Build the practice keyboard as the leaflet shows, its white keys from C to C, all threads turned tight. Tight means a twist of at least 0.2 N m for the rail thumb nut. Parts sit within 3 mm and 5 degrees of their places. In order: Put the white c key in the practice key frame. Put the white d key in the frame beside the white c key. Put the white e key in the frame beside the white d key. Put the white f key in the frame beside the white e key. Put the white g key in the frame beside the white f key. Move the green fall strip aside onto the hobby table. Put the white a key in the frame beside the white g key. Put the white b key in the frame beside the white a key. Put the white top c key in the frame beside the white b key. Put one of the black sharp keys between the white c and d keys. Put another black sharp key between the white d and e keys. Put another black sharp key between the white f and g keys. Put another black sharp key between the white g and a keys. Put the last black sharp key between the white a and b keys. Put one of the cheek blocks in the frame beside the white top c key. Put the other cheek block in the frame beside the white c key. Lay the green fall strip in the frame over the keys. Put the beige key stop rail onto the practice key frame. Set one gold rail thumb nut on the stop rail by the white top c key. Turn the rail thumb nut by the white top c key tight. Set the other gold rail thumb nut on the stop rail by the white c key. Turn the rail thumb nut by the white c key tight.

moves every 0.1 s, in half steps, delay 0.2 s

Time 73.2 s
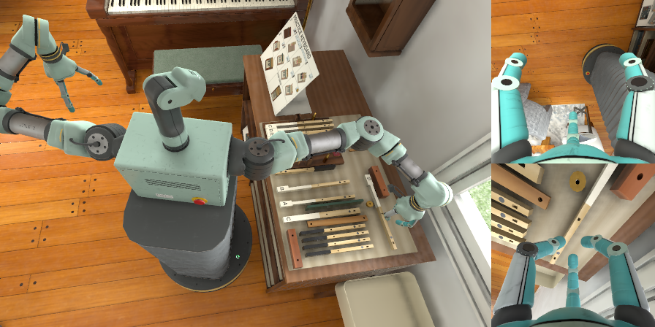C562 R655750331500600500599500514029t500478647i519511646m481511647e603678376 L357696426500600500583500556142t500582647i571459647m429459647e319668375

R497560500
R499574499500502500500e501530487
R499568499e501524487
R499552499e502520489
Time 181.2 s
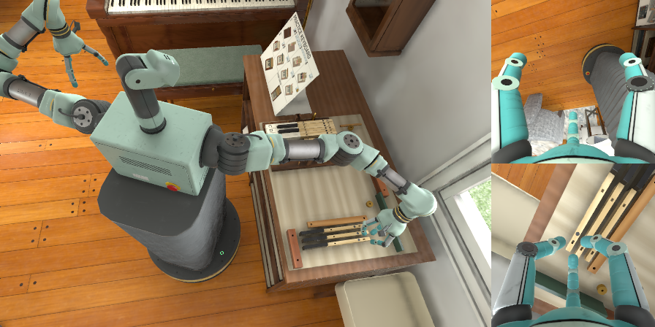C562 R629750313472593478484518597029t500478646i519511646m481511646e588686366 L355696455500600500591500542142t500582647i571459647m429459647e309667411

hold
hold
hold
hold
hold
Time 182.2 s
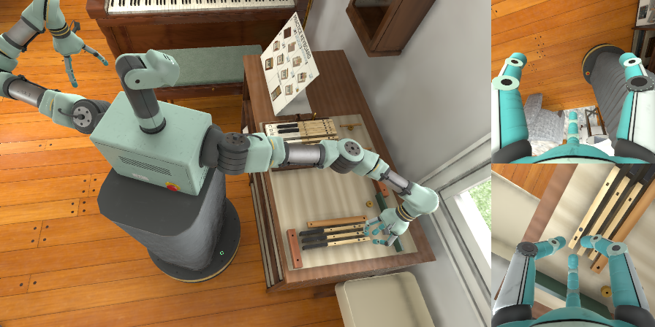C562 R632753314469592476482519596029t500478646i519511646m481511646e589688360 L355696455500600500591500542142t500582647i571459647m429459647e309667411

R498534499
R498520499
R498510499
hold
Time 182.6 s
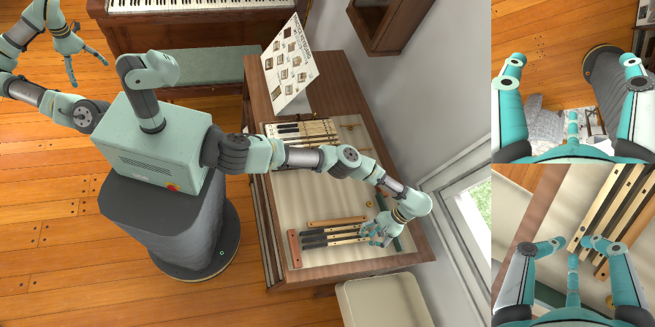C562 R632761314469592476482519596029t500478646i519511646m481511646e588692358 L355696455500600500591500542142t500582647i571459647m429459647e309667411

hold
hold
R497498493
R494498487
R493496481
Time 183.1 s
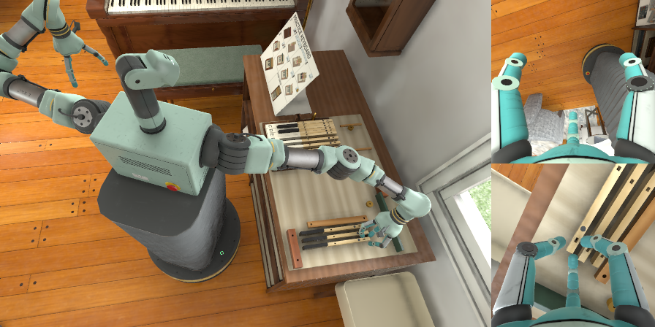C562 R632762314470592476482519596029t500478646i519511646m481511646e588693357 L355696455500600500591500542142t500582647i571459647m429459647e309667411

R492496480
R492496480
R492498480
R492498480
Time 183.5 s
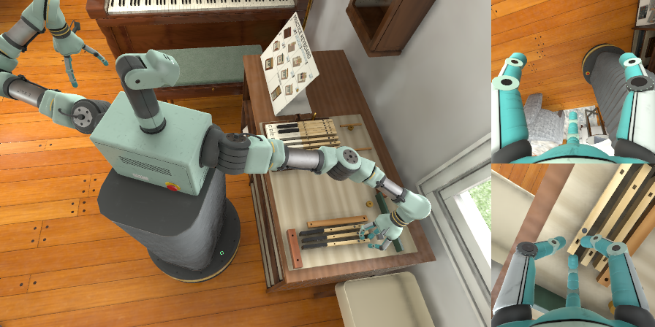C562 R631762311470592476482519597029t500478646i519511646m480511647e588693357 L355696455500600500591500542142t500582647i571459647m429459647e309667411

R492496480
R494494487
R495488492
R499472497
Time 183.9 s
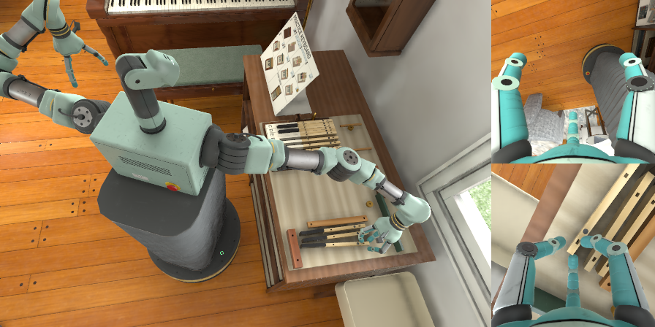C562 R630762309470592476482519597029t500478646i519511646m480512647e588693356 L355696455500600500591500542142t500582647i571459647m429459647e309667411

R498458499
R498446499
R498444499
R498458499
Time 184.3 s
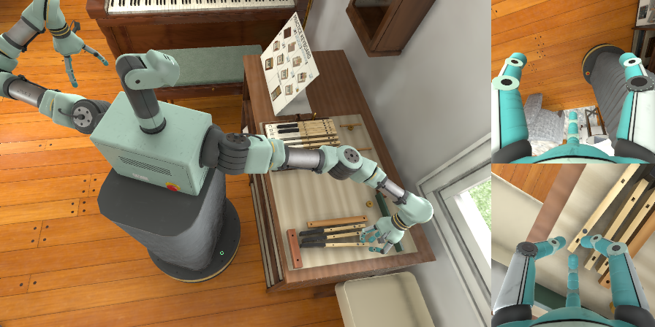C562 R630758308470592476482519596029t500478646i519511646m480512647e588692357 L355696455500600500591500542142t500582647i571459647m429459647e309667411

R498474499
hold
hold
hold
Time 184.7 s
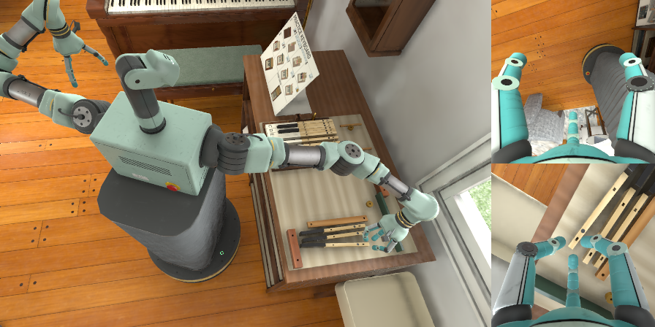C562 R630752308470592476482519596029t500478646i519511646m480512647e589688358 L355696455500600500591500542142t500582647i571459647m429459647e309667411

R475492498505502492500
R452484497513506484500
R425480494519508474500
R406482494525508469500
R396488494525510466500
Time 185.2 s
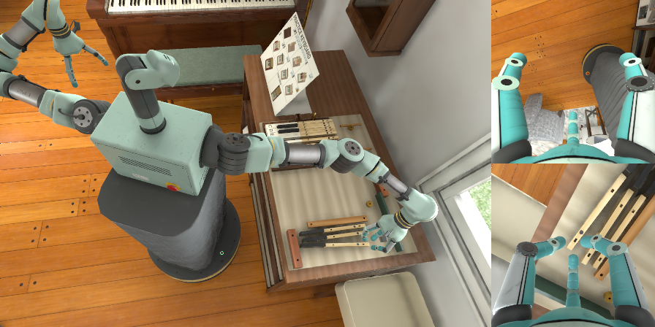C562 R628752308472594478484518597029t500478646i519511646m480512647e589687362 L355696455500600500591500542142t500582647i571459647m429459647e309667411

R395494493525510466500
R405496495520510470500
R427498495515506477500
R450498496510504485500
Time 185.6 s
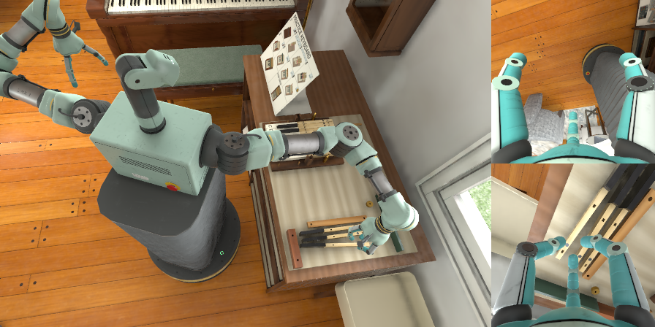C562 R614750308489599492491507599029t500478646i519511646m480512647e588681373 L355696455500600500591500542142t500582647i571459647m429459647e309667411

R472498499505502492500
R487498498
hold
hold
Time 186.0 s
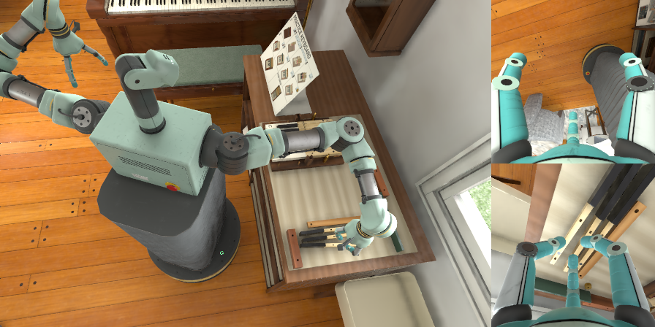C562 R605750308500600499494501600029t500478646i519511646m480512647e588678374 L355696455500600500591500542142t500582647i571459647m429459647e309667411

hold
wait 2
R507530500502504501500
R513562502502506501500
R513578502
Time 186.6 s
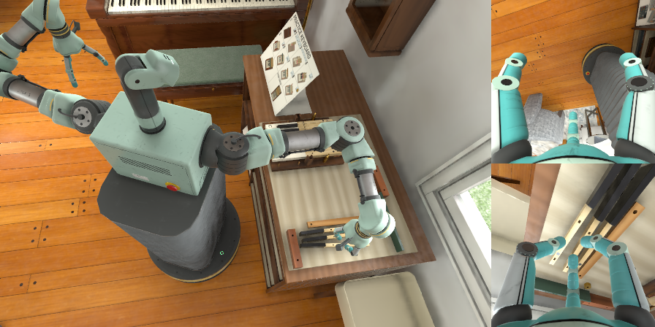C562 R604750308500600499494501600029t500478646i519511646m480512647e588677374 L355696455500600500591500542142t500582647i571459647m429459647e309667411

R509572501
R503554499
R500538500
R498522499
